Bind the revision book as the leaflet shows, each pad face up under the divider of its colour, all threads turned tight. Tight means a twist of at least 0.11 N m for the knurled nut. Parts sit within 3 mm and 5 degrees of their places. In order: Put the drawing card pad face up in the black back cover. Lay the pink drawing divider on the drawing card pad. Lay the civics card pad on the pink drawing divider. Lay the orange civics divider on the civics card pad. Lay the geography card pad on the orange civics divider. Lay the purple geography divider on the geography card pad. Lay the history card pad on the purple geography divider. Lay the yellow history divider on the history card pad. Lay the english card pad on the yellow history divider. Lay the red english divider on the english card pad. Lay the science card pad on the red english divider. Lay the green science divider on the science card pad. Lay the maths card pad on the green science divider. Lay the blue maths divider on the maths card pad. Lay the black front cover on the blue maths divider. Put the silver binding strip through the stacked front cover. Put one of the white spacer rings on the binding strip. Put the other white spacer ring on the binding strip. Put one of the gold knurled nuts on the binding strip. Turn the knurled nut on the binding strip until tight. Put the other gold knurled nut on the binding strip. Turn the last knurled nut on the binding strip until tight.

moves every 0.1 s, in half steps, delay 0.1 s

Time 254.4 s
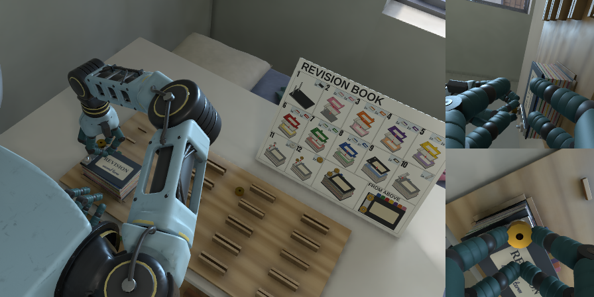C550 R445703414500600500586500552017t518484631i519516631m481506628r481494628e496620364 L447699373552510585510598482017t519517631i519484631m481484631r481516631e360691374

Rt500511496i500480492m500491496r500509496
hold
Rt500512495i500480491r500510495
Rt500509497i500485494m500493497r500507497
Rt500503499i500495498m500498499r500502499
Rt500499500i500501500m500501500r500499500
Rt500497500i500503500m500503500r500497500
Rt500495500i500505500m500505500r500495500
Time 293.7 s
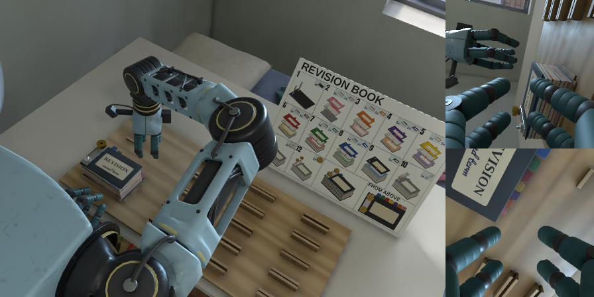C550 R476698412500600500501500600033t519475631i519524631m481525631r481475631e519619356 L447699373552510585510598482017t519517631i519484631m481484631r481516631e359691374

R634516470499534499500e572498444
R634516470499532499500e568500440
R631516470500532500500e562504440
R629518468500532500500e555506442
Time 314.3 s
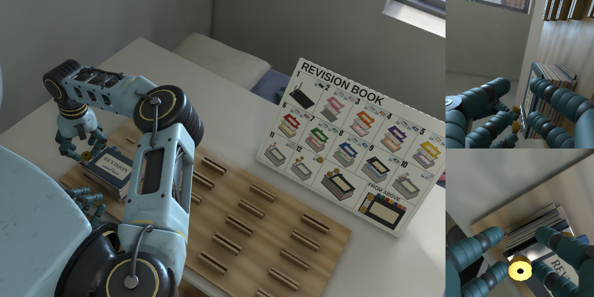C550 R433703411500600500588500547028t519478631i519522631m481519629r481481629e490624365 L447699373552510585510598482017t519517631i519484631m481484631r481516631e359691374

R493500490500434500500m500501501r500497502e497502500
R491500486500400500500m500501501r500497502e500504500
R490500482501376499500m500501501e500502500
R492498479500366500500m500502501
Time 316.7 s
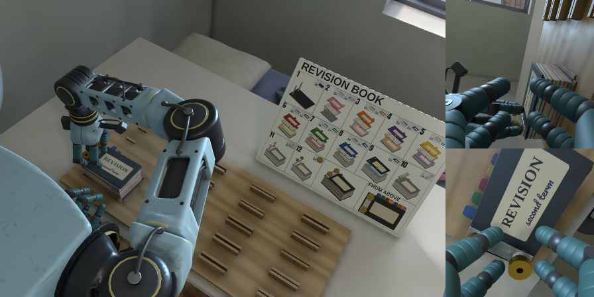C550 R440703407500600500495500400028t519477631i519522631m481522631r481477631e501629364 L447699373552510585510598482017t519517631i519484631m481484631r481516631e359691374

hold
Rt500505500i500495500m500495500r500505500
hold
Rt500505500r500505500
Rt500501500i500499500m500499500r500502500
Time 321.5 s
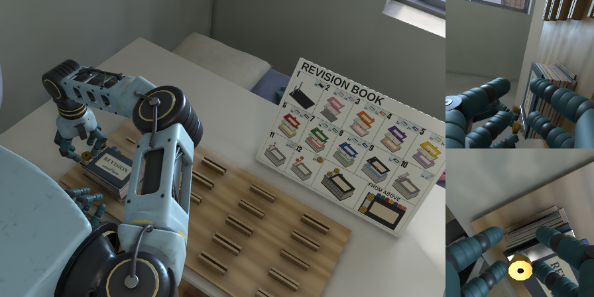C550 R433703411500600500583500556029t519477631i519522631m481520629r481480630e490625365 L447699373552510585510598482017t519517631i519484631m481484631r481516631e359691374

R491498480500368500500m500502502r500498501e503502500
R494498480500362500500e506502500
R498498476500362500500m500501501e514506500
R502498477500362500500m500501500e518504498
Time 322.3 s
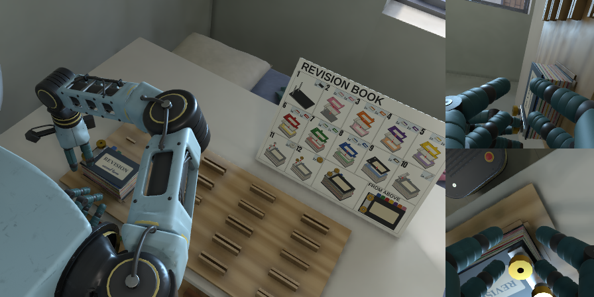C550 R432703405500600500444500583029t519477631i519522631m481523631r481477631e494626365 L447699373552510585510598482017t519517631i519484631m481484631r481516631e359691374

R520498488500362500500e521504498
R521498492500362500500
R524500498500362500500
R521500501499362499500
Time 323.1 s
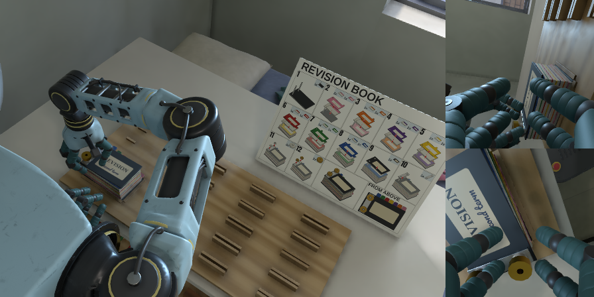C550 R439703404500600500424500435029t519477631i519522631m481523631r481477631e501628364 L447699373552510585510598482017t519517631i519484631m481484631r481516631e359691374

R507500513501384499500
R506500511501410499500
R502500507500446500500
hold
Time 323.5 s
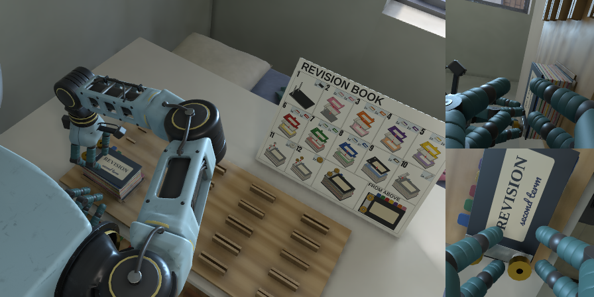C550 R440703406500600500486500401029t519477631i519522631m481523631r481477631e501630364 L447699373552510585510598482017t519517631i519484631m481484631r481516631e359691374

hold
hold
hold
Rt500505500i500495500m500495500r500505500
hold
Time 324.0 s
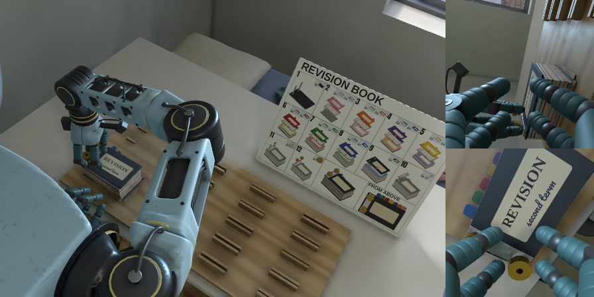C550 R440703407500600499496499400029t519477631i519522631m481523631r481477631e501630364 L447699373552510585510598482017t519517631i519484631m481484631r481516631e359691374

Rt500505500i500495500r500505500
Rt500502500i500498500r500502500
Rt500505498i500492497m500492497r500509497
Rt500510496i500483493m500483493r500518493
Rt500514494i500478490m500477490r500524489
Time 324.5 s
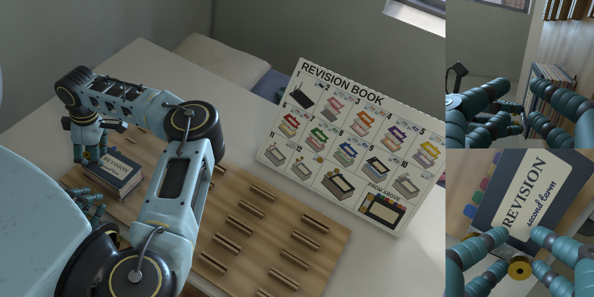C550 R440703407500600499496499400017t519483631i519517631m481518631r481482631e501630364 L447699373552510585510598482017t519517631i519484631m481484631r481516631e359691374

Rt500510496i500484493r500522490
Rt500504498i500494497m500481492r500519491
Rt500493504i500512506m500499501r500501501
R501498496501512501500
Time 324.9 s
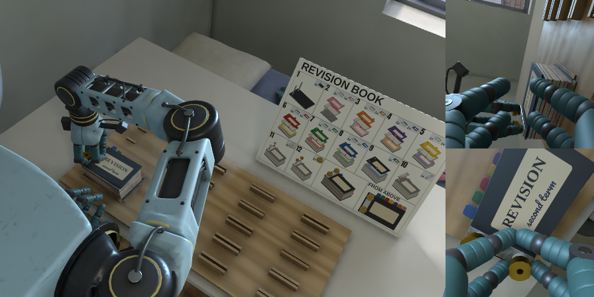C550 R440703407500600499496500400000t519492627i519504626m481517630r481484631e501630364 L447699373552510585510598482017t519517631i519484631m481484631r481516631e359691374

R500498492501534501500m500498501e503490500 Le500502500
R498498487500568500500r500503500
R495498482500600500500
R491500480500624500500i500501500m500496499r500504499e496492502
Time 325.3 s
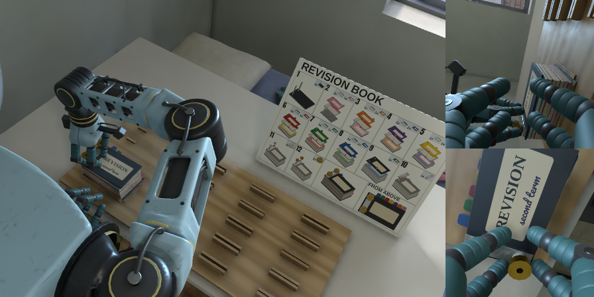C550 R440703406500600500471500404013t519485631i519515631m481518632r481482632e501629364 L447699373552510585510598482017t519517631i519484631m481484631r481516631e359691374

R488500480500634500500m500495499e497492500
R485500483500638500500r500505498e490490502
R481500488500640500500e487494502
R480500492500640500500m500494498r500506498e484494502
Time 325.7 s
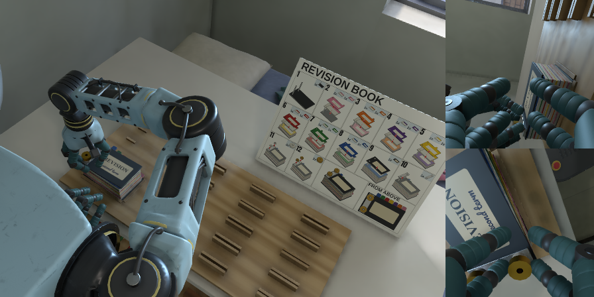C550 R438703403500600500411500454014t519485631i519515631m481518632r481482632e501628364 L447699373552510585510598482017t519517631i519484631m481484631r481516631e359691374

R479500496500640500500e482496502
R480498501500640500500r500506498e477496503
R480498503500640500500m500493498e479496502
R483498509500638500500m500493497r500507497e479498502
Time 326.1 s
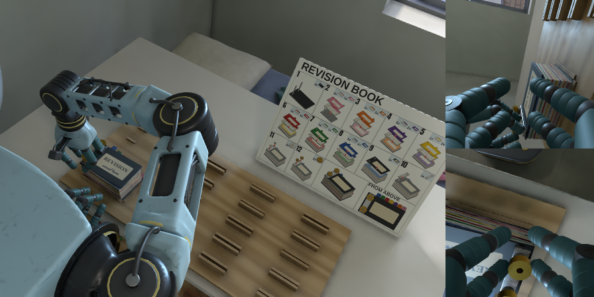C550 R434703403501600500407501536014t519485631i519515631m481517632r481483632e497627364 L447699373552510585510598482017t519517631i519484631m481484631r481516631e359691374

R486500512501638501500e477498503
R489500514501638501500m500492497e477498503
R492498517501640501500r500508497e479494502
R496498518501640501500
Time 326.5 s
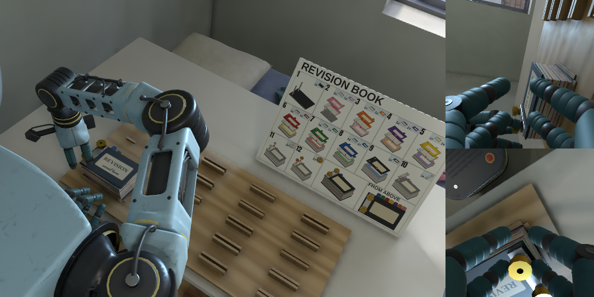C550 R431703405500600500464501593014t519485631i519515631m481517631r481483631e493626365 L447699373552510585510598482017t519517631i519484631m481484631r481516631e359691374

R501498520501640501500m500491497
R505498518501638499500
R509498517501638499500r500509498e493494499
R512498514501626499500m500490497e492490500
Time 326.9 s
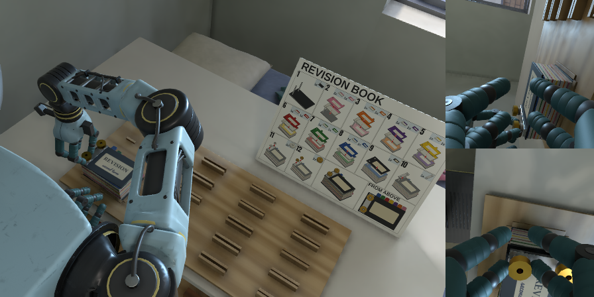C550 R432703409500600499545500589014t519485631i519515631m481517631r481483631e490626365 L447699373552510585510598482017t519517631i519484631m481484631r481516631e359691374

R512498508501604501500r500509497e500488500
R510498504501572501500r500510497
R504498501501538501500
Rm500489496
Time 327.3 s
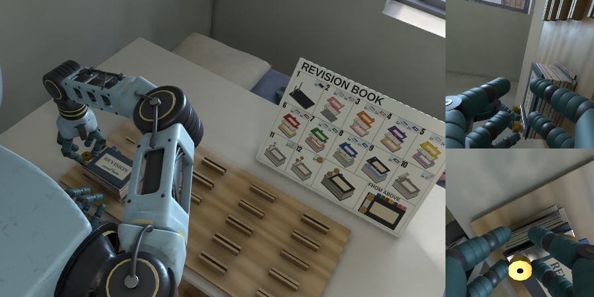C550 R433703411500600500587500549014t519485631i519515631m481517632r481483632e490624365 L447699373552510585510598482017t519517631i519484631m481484631r481516631e359691374

hold
Rm500488496r500510496
hold
Rt500492500i500507500m500495497r500503497
Rm500496497r500501497
Rt500494500m500497497
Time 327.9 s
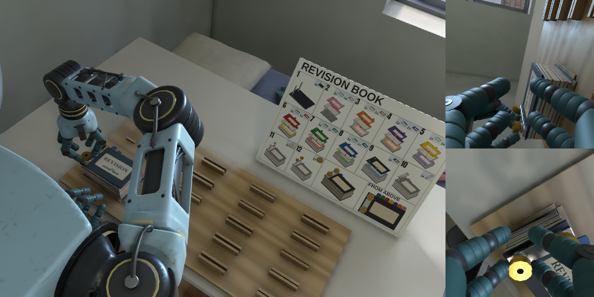C550 R433703411500600500589500547017t519483631i519516631m481517631r481483631e490624365 L447699373552510585510598482017t519517631i519484631m481484631r481516631e359691374

Rm500498497r500500498
Rm500499498r500500499
Ri500501500r500499500
R500498494500488500500m500500499r500498501
R498498493500466500500r500497502
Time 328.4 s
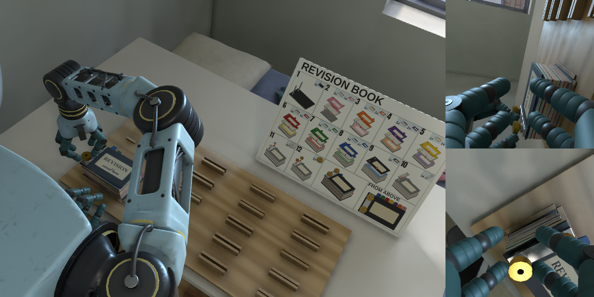C550 R433703411500600500588500547028t519478631i519522631m481519629r481482629e490624365 L447699373552510585510598482017t519517631i519484631m481484631r481516631e359691374

R494498489500434500500m500501501r500496502
R491498486500402500500m500501501
R490500482500378500500m500502502e500504500
R492500479501368499500m500502501
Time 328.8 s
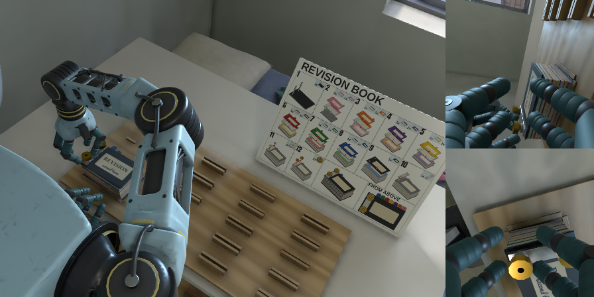C550 R432703410500600500568500573029t519478631i519523631m481520630r481478631e490626365 L447699373552510585510598482017t519517631i519484631m481484631r481516631e359691374

R494500478500364500500m500502501
R499498477500364500500
R505498477500362500500e517506500
R509500479500362500500e518500498
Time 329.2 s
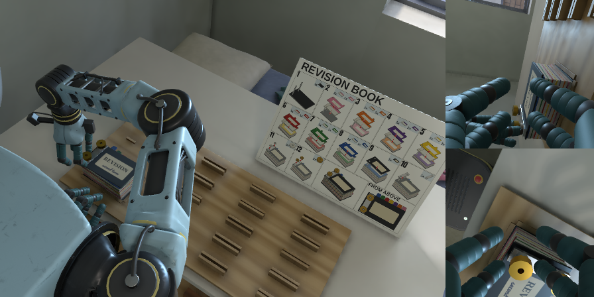C550 R431703407500600500494500600029t519478631i519523631m481522631r481478631e492626365 L447699373552510585510598482017t519517631i519484631m481484631r481516631e359691374

R514498480500364500500e517498500
R515498481499364499500e523502497
R518498487499364499500e523506497
R521500490499362499500e518506498
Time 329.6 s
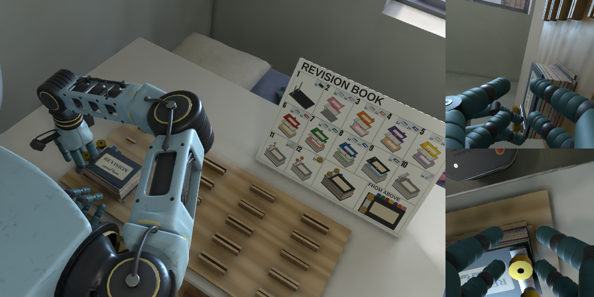C550 R433703403500600500423500564029t519478631i519523631m481522631r481478631e495626364 L447699373552510585510598482017t519517631i519484631m481484631r481516631e359691374

R522500494500362500500e523506497
R521500498500362500500e520504497
R521498504500364500500e517504497
R520498508500364500500e513510498
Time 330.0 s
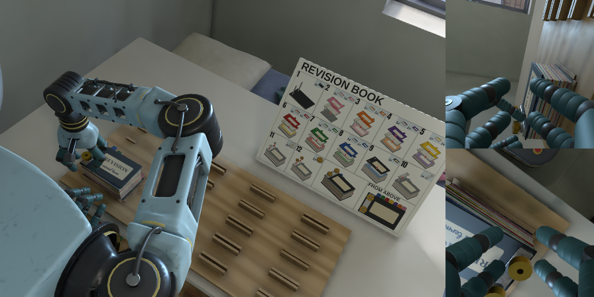C550 R436703403500600500401500486029t519478631i519523631m481522631r481478631e499627364 L447699373552510585510598482017t519517631i519484631m481484631r481516631e359691374

R517500511500364500500e506508500
R514500514500362500500
R512498514501376499500
R506498511501396499500
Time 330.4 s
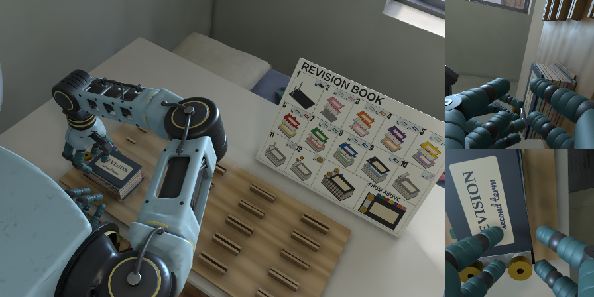C550 R439703405500600500443499418029t519478631i519523631m481522631r481478631e501629364 L447699373552510585510598482017t519517631i519484631m481484631r481516631e359691374

R503498508501430499500
R502500504500462500500
hold
hold
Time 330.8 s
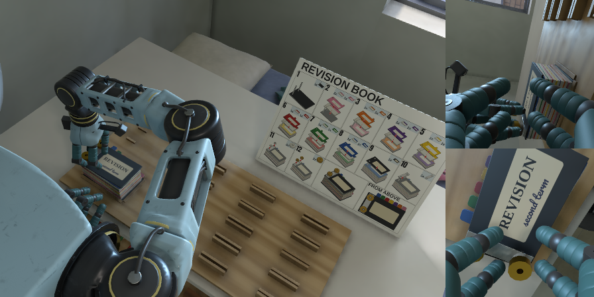C550 R440703407500600500489500401029t519478631i519523631m481522631r481478631e501630364 L447699373552510585510598482017t519517631i519484631m481484631r481516631e359691374

hold
R500498497
Rt500505500i500495500m500495500r500505500
hold
Rt500505500i500495500r500505500
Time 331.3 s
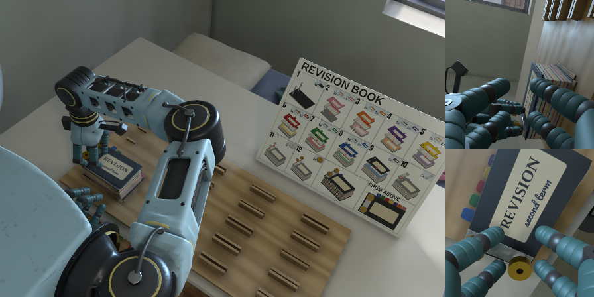C550 R440703407500600500491500400025t519480631i519521631m481520631r481479631e501630364 L447699373552510585510598482017t519517631i519484631m481484631r481516631e359691374

Rt500501500m500499500r500502500
Rt500505498i500492497m500493497r500508497
Rt500509496i500486494m500485494r500515494
R501500496500512500500t500511495i500483492m500482492r500519492
R500498492500534500500i500488495m500483494e501492499
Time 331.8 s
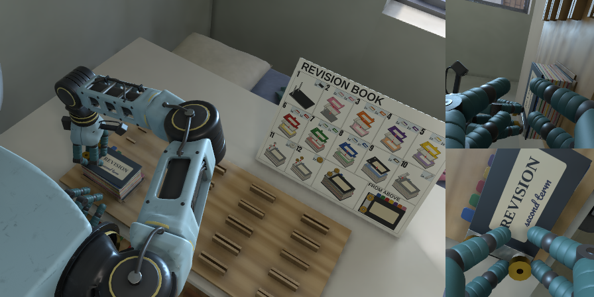C550 R440703407500600500491500400009t519487629i519512629m481517630r481483631e501630364 L447699373552510585510598482017t519517631i519484631m481484631r481516631e359691374

R497498489500566500500t500503499i500495498m500484494r500516493
R494498483500600500500t500499501i500502501m500489496r500512496
R490498482500622500500t500493503i500510504m500497499r500503499e497490500
R487498482500634500500
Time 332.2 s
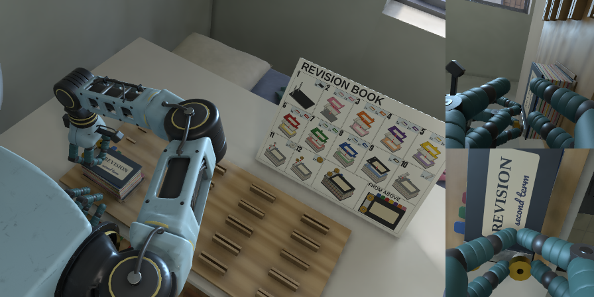C550 R440703405500600500458500409000t519491628i519505626m481517630r481484630e501629364 L447699373552510585510598482017t519517631i519484631m481484631r481516631e359691374

R484498485500636500500t500498501i500503502m500492498r500508498
R481498488500638500500t500505498i500494497m500487495r500513495e486496503
R480500492500638500500t500508497i500489495m500484494r500516493e484490502
R479500496500638500500t500505498i500491496r500515494
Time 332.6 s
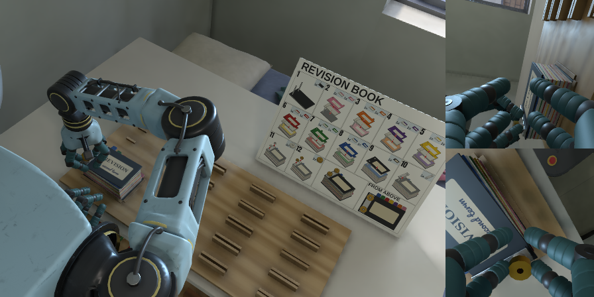C550 R437703403500600500405500467007t519488629i519510629m481517630r481483631e500628364 L447699373552510585510598482017t519517631i519484631m481484631r481516631e359691374

R479498502500636500500t500501500i500497499m500486495r500514495
R480498506500636500500t500493504i500511505m500498501r500501501
R483498509501638501500t500493503e477494503
R486500512503638500500
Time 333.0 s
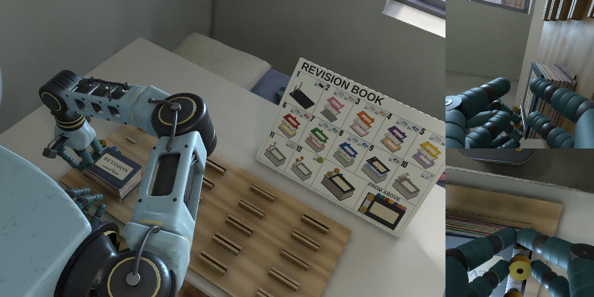C550 R433703403500600499412501547000t519490629i519506627m481517631r481483631e496627364 L447699373552510585510598482017t519517631i519484631m481484631r481516631e359691374

R489500514503638500500m500497500
R492500517500636500500m500496499r500504499
R496500518501636501500m500495499e482498502
R502498518501636501500e484492502
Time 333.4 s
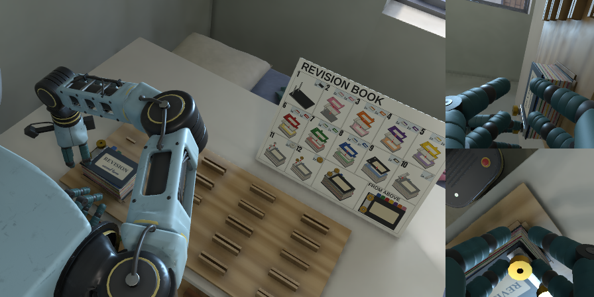C550 R431703406500600500476500597015t519484631i519515631m481518632r481482632e492627365 L447699373552510585510598482017t519517631i519484631m481484631r481516631e359691374

R508498518503638500500m500494499r500505499e487490502
R512498517500638500500e496492499
R512500514501626501500m500494498r500506498e497494500
R512500508501602501500m500493498
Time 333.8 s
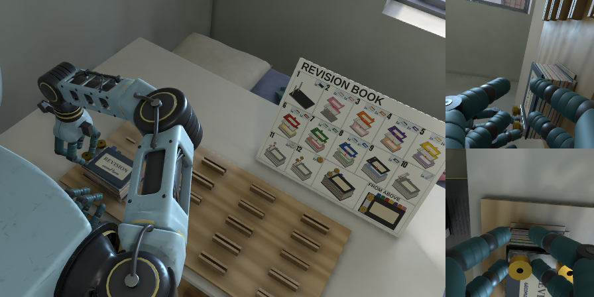C550 R432703410500600500555500583015t519484631i519516631m481518632r481482632e490626365 L447699373552510585510598482017t519517631i519484631m481484631r481516631e359691374

R510498504501570499500m500493497
R504498501500538500500
Rm500492497r500507497
hold
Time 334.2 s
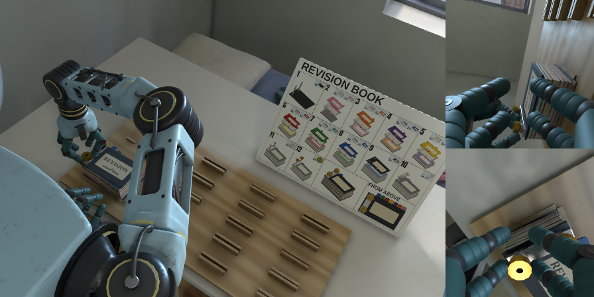C550 R433703411500600500588500547015t519484631i519516631m481517632r481482632e490625365 L447699373552510585510598482017t519517631i519484631m481484631r481516631e359691374

hold
Rt500494500i500506500m500498497r500501498
Rt500493500i500507500m500500497r500499498
Rr500498498
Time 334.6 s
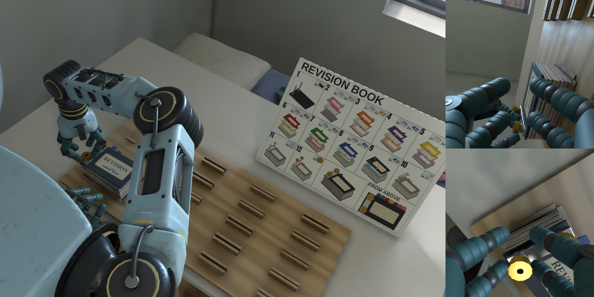C550 R433703411500600500589500546020t519482631i519518631m481518631r481482631e490625365 L447699373552510585510598482017t519517631i519484631m481484631r481516631e359691374

Rm500500498r500498499
R501498496501496499500m500501499r500497500
R500498494501476499500m500501500r500497501
R496500493500450500500m500502501
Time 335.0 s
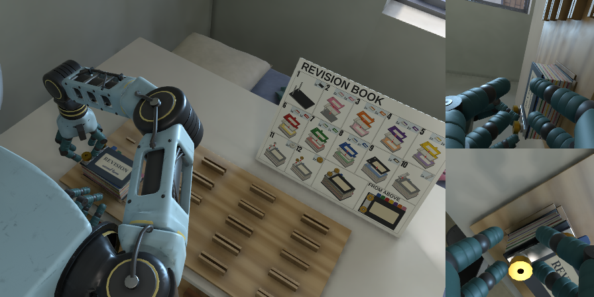C550 R433703411500600500588500547029t519477631i519522631m481520629r481480630e490625365 L447699373552510585510598482017t519517631i519484631m481484631r481516631e359691374

R491500489500414500500m500502502r500498501e500506500
R490500485500386500500m500502502e500504500
R490498479500370500500e507504498
R494498478500364500500e507506501
